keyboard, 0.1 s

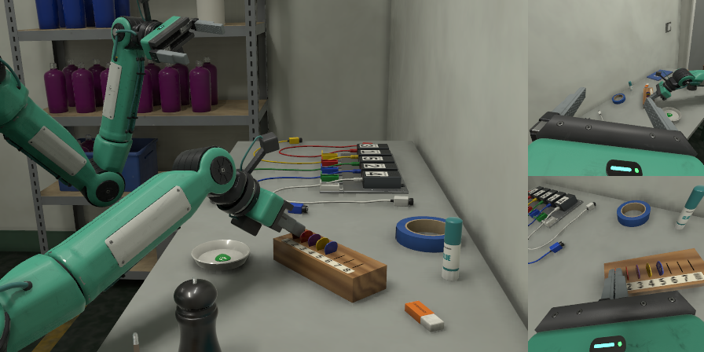R 42 353 894, 65 61 46, 58 0 -81, 0. L -130 69 1210, 80 9 -60, -57 44 -70, 110. Camera 413, -1 28 96, 100 3 0

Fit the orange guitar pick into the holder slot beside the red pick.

R> z15
